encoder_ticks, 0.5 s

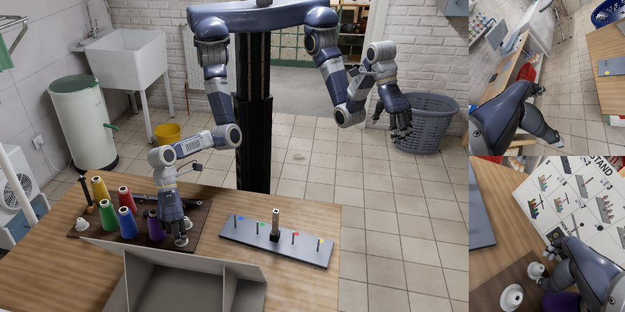R joints 7 34 47 77 4 -78 -52, 522 -439 931, 0 0 -100, 100 -3 0, 44, tips 15 17 124, 24 76 125, 6 76 125, -10 40 66, -21 39 60. L joints 13 46 -7 107 10 -115 1, 514 233 1164, 0 0 -100, -100 0 0, 96, tips 15 12 123, 21 -106 124, 4 -106 125, -13 -107 122, -28 -104 102. Torso joints 700. Base. Camera 1337 -452 1756, -80 19 -57, 26 96 -4
2123,2435,2580,2928,2097,1165,1459,44,15,17,124,24,76,125,6,76,125,-10,40,66,-21,39,60,2192,2570,1968,3268,2158,735,2060,96,15,12,123,21,-106,124,4,-106,125,-13,-107,122,-28,-104,102,700,0,0,2048

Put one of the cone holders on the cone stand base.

2123,2412,2584,2889,2116,1220,1445,31,15,24,124,24,68,125,6,69,125,-10,40,66,-21,39,60,2192,2570,1968,3268,2158,735,2060,96,15,12,123,21,-106,124,4,-106,125,-13,-107,122,-28,-104,102,700,0,0,2048
